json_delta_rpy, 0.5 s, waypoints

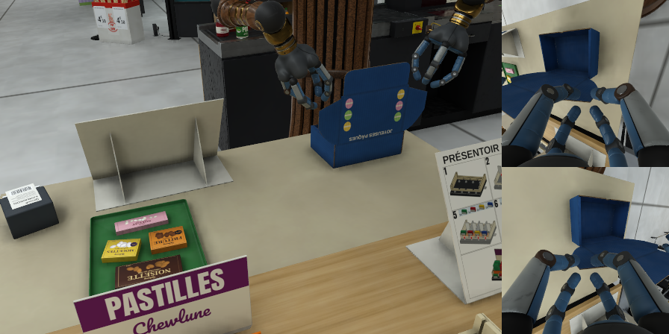R 782 18 252, -26 41 -87, 27 90 34, 35, tips 0 -28 178, 27 0 178, 0 27 178, -27 0 178. L 575 352 251, 25 -40 -88, -93 16 -33, 35, tips 0 28 178, 26 0 178, 0 -27 178, -26 0 178. Base. Camera 2055 139 735, -85 -22 -49, -23 97 -5

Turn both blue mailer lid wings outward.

{"right": {"position": {"x": 1.9, "y": 28.0, "z": -36.1}, "rotation": {"roll": 0.9, "pitch": 0.4, "yaw": -2.5}, "grip": 0.19, "thumb": {"thumb_x": 0.0, "thumb_y": -1.0, "thumb_z": 0.4}, "index": {"index_x": 1.9, "index_y": 0.0, "index_z": 0.7}, "middle": {"middle_x": 0.0, "middle_y": 1.8, "middle_z": 0.7}, "ring": {"ring_x": -1.9, "ring_y": 0.0, "ring_z": 0.7}}, "left": {"position": {"x": 26.8, "y": -12.8, "z": -35.0}, "rotation": {"roll": -1.5, "pitch": -1.1, "yaw": 2.4}, "grip": 0.19, "thumb": {"thumb_x": 0.0, "thumb_y": 0.9, "thumb_z": 0.4}, "index": {"index_x": 2.3, "index_y": 0.0, "index_z": 0.8}, "middle": {"middle_x": 0.0, "middle_y": -1.7, "middle_z": 0.7}, "ring": {"ring_x": -2.1, "ring_y": 0.0, "ring_z": 0.8}}, "base": {"forward": -0.2, "left": 0.1, "turn_left": 0.0}}
